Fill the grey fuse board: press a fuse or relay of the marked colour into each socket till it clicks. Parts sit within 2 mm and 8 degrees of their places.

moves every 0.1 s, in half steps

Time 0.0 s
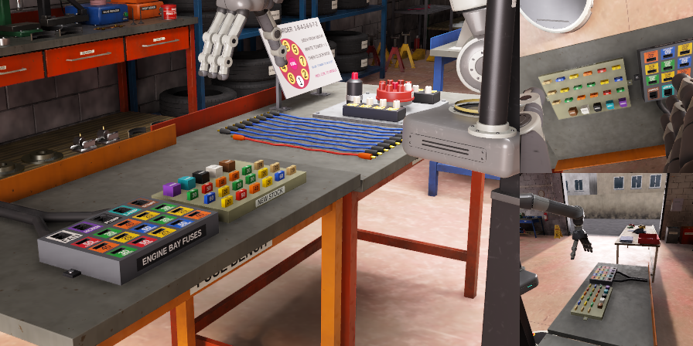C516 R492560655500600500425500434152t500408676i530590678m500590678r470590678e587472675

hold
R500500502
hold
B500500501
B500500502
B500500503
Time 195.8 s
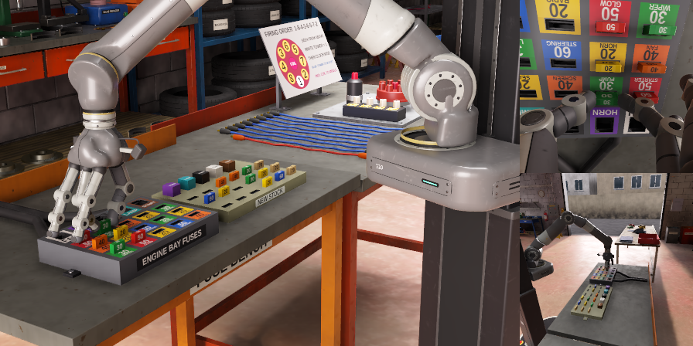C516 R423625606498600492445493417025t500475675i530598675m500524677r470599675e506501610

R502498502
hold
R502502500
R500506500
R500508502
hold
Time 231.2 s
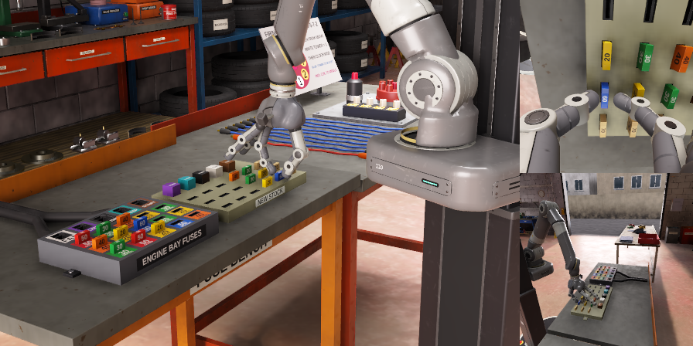C516 R509630701495600503416494555017t500479676i530624657m500519678r470624657e536484642

hold
hold
R500500500t500504500m500496500
R500502500t500505500
Rm500496500
Rt500505500m500495500
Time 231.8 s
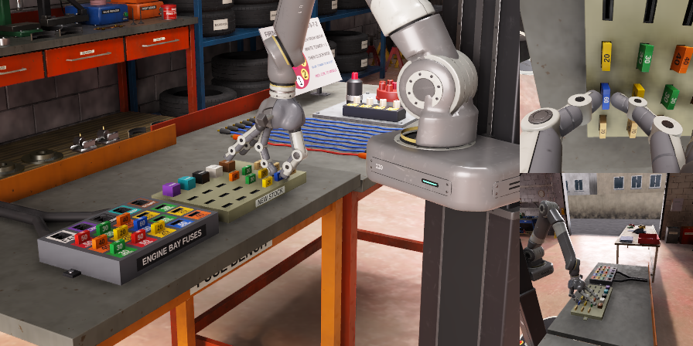C516 R509631701495600503416494555009t500483676i530624657m500516678r470624657e536484642

Rt500505500
Rt500505500m500495500
Rt500502499i500500501m500496498r500499501
Rt500506497i500496504m500489495r500494505
Rt500510495i500493506m500483492r500493506
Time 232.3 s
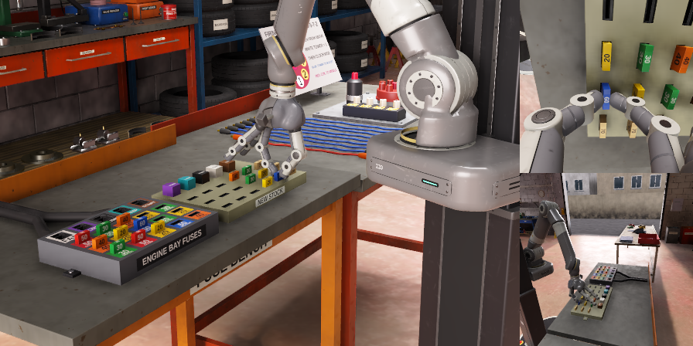C516 R509631701495600503416494555005t500485676i530623659m500513678r470622659e536484642

R500498500i500493506r500493506
R500486500t500511495i500492506m500483493r500492506
R500470500i500492506r500492506
R499458496i500492506r500492506
R494454491i500492505r500492505
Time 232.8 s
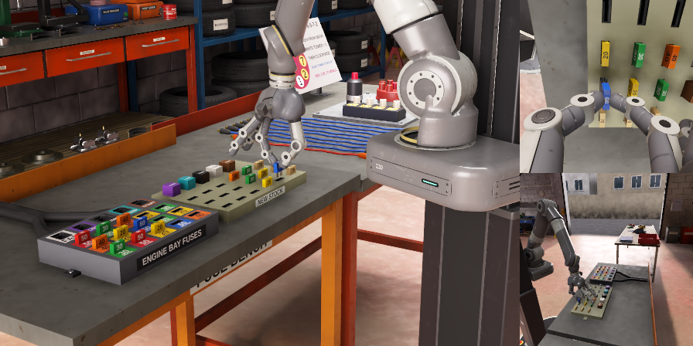C516 R509623701495600503417494555004t500486675i530611668m500513677r470611668e539481639

R478460465i500492505r500492505
R460470438i500492505
R449484419i500492505r500494504
R443496410
R441500408
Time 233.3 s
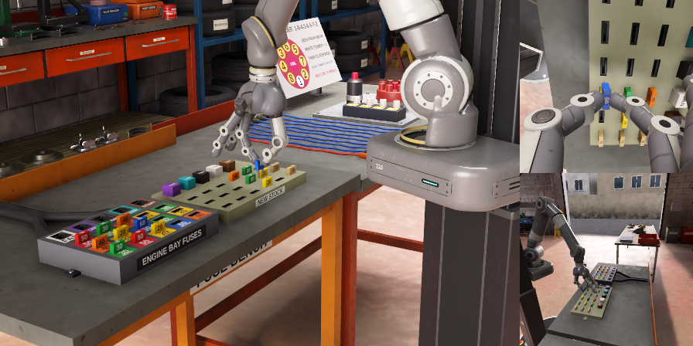C516 R496618681495600504417494555004t500486675i530600674m500513677r470602674e541477627

R443500408r500500499
R443500408
R443500408
R443500410r500496502
R441500410r500494503
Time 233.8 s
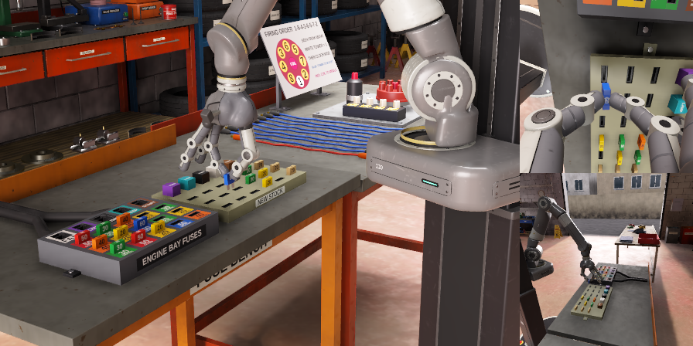C516 R480618655495600504417494555004t500486675i530600675m500513677r470600674e539476615

R441500410
R441500408
R443500408
R443500410
R446500413
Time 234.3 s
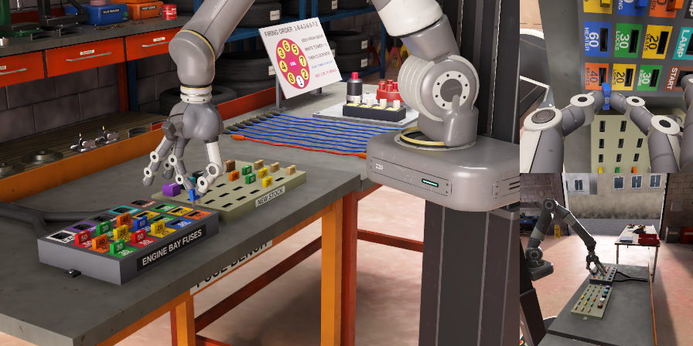C516 R464618630495600504416494555004t500486675i530600675m500513677r470596676e533479605

R451502421
R462512439
R475522459
R487522482
R495514497
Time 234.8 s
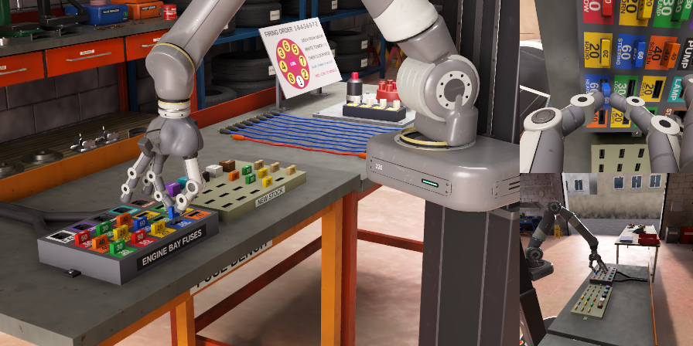C516 R456622618495600504416494555004t500486675i530600675m500513677r470596676e527483598

R500506502
hold
hold
hold
R502504500t500519491i500502499m500471485r500503499
R502508500t500531483i500502498m500455471r500503498
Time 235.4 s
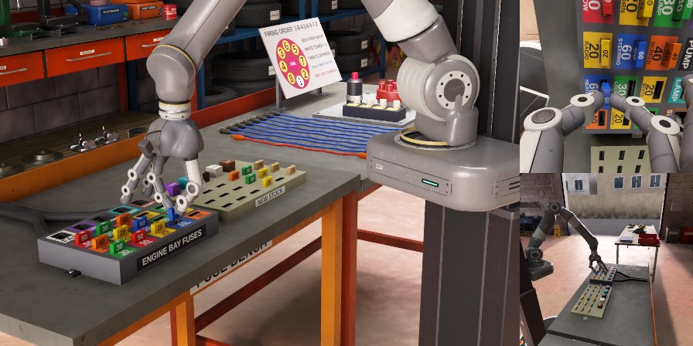C516 R456623618495600503416494555003t500486675i530600675m500512677r470596676e526483598

R502510500t500535479i500501499m500451464r500501499
R504510497i500499500m500451464r500498500
R504512497i500496502r500498501
R504514497m500450464r500498501
R504516497i500496502
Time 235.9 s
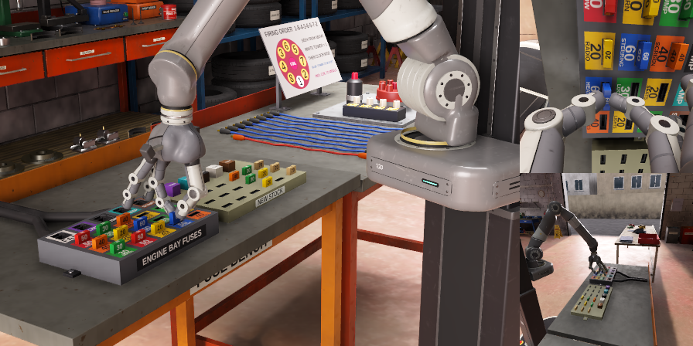C516 R456625618495600503417494555002t500487675i530598675m500512677r470596675e525484598

R504520497
R504524497
R506526497i500498501r500499501
R504520497
R504520497
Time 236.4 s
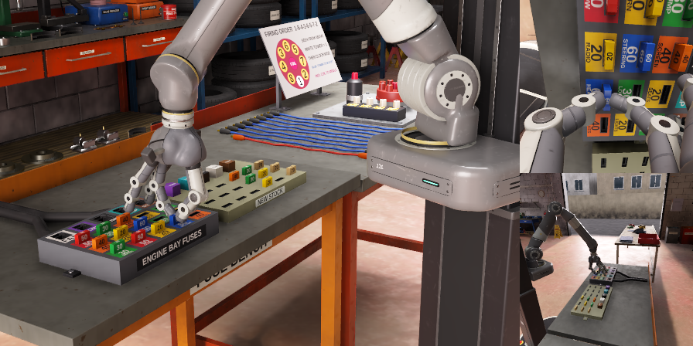C516 R457627617494600504417493555001t500488674i530595676m500512676r470595676e525485598

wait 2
R504516499t500518492m500472486
R502512500t500500499m500499500
R500508500t500498500m500501500
R500504500t500497500m500501500
R498500502t500497500m500502500
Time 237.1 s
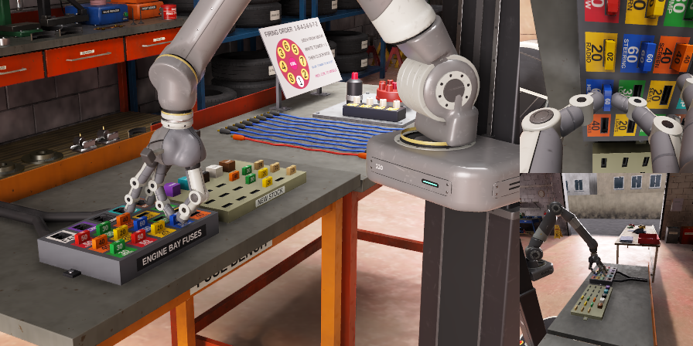C516 R457627617495600503417494555007t500485674i530595677m500515677r470595677e525485598

R498496502t500496500m500502500
R500484500m500502500
R503474504t500498500
R512470522t500498500i500509496m500501500r500509496
R520474547t500497501i500517491m500502500r500517491
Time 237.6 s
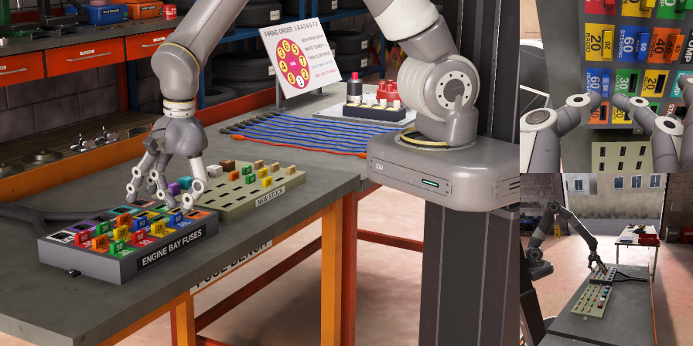C516 R458621621495600503416494555013t500481674i530599675m500517677r470599675e528482599

R532484572500500500500t500497501i500521487m500502501r500521487
R540494587i500517488m500502501r500518488
R541498593502500502500t500498501i500512490r500514489
R541500593i500509492m500501500r500509492
R543500592i500506495r500506495
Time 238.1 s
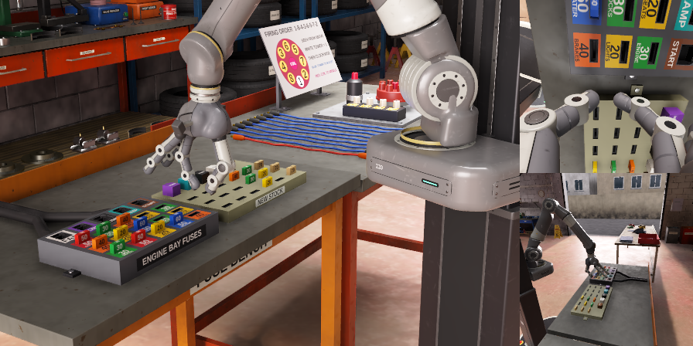C516 R469620645494600504416492554018t500479676i530621660m500519678r470622659e533479609

R541500595i500504496
R541500595
R541500593i500501499
R543500592502500502500
R543502592
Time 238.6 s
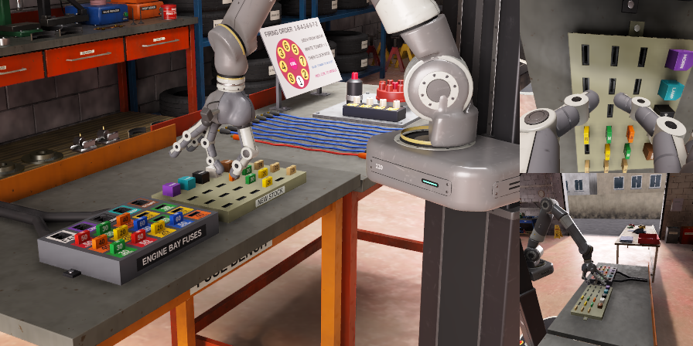C516 R481620672493600505416491554018t500478676i530625656m500520678r470625657e535479621

R543500592
R541502591
R538512585500502502500
R534524576
R520538547502500502500
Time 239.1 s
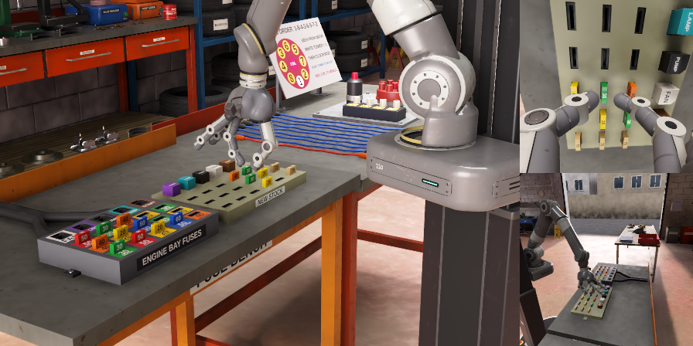C516 R491624695492600505417491555018t500478676i530625657m500520678r470625657e534482634

R509544521
R503534504
R500520500
hold
hold
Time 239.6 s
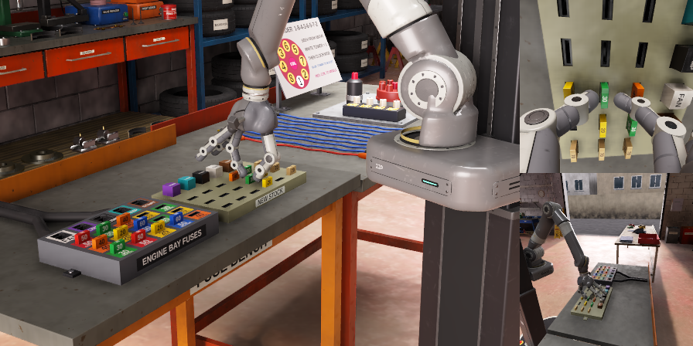C516 R492630696492600505417490554018t500478676i530625657m500520678r470625657e531485639

hold
hold
R500502500t500504500m500496500
Rt500505500m500495500
R500502500
Rt500505500m500495500
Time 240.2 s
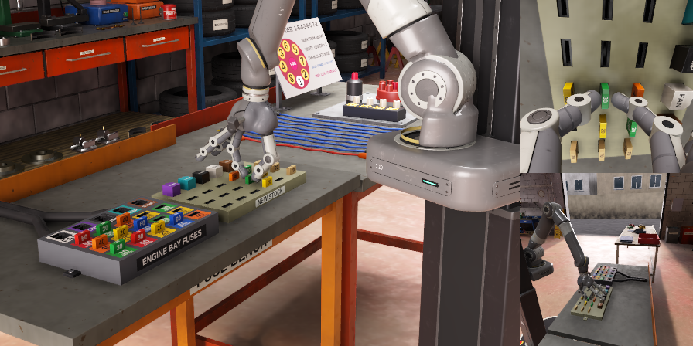C516 R492631696492599506417490554011t500482676i530625657m500516678r470625657e531485639

Rt500505500m500495500
Rt500505500m500495500
Rt500502499m500496498
Rt500505497i500495504m500490495r500497502
Rt500509495i500493506m500484492r500493506
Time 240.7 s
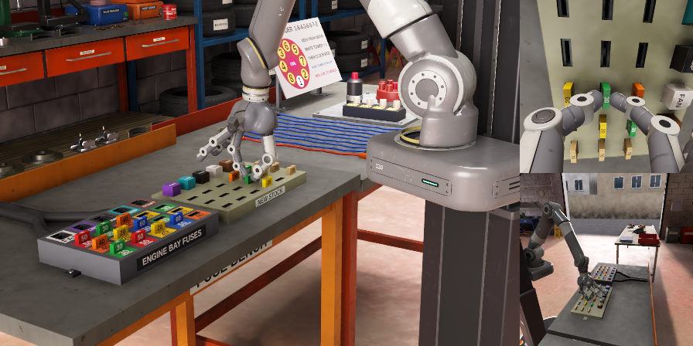C516 R492631696492599506417490554005t500484676i530624657m500513678r470624658e531485639

R500498500t500511495i500493506m500483492r500492507
R500486500i500492506m500484493r500492506
R500470498i500492506r500492506
R499458496i500492506r500492506
R494454491i500492505r500492505
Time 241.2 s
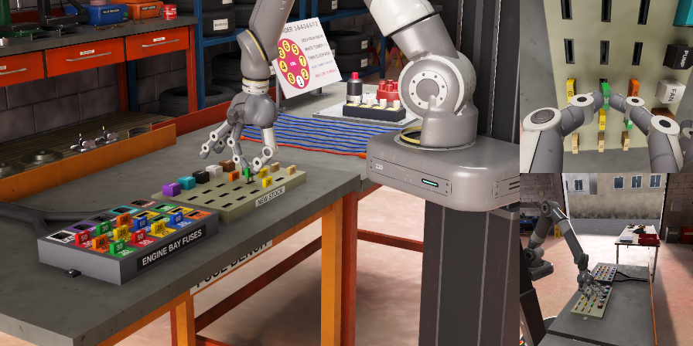C516 R492625696491599506417490554004t500485675i530612666m500512677r470612667e534483636

R479458467i500492505r500492505
R462468439i500492505r500496503
R451484419500500498500i500492505r500495503
R445496411i500492504
R443500410i500493503r500501499
